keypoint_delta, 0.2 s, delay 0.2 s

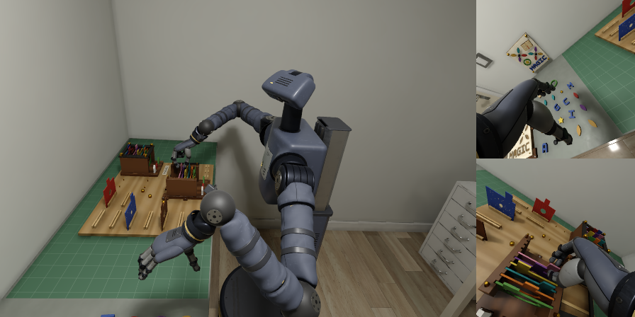R -229 641 1116, -5 99 -14, -100 -6 -5, 15, tips 15 32 124, 24 62 126, 6 62 125, -10 41 65, -22 39 59. L -121 538 442, 0 100 0, 100 0 4, 96, tips 15 12 123, 21 -106 124, 4 -106 125, -13 -107 122, -28 -104 102. Base. Camera 784, 3 46 89, 100 -7 0

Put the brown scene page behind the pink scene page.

R500463490504500502495499501t500500500i500500500m500500500r500500500l500500500 L500500500 B500500500
